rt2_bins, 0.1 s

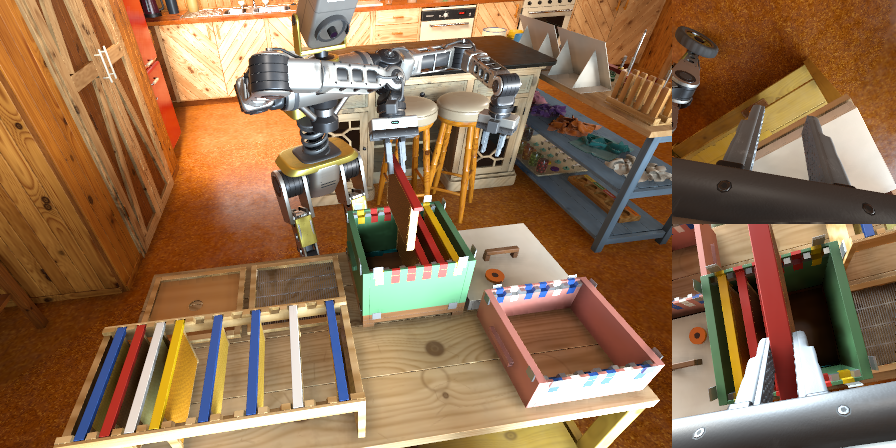R 447 -14 359, 51 -20 -84, -37 -93 0, 18. L 350 438 241, -1 1 -100, 92 39 0, 36. Base. Camera 1086 -512 821, -70 36 -62, 48 88 -4

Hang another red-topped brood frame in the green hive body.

0 128 128 125 128 128 128 255 128 128 128 128 128 128 172 128 128 128
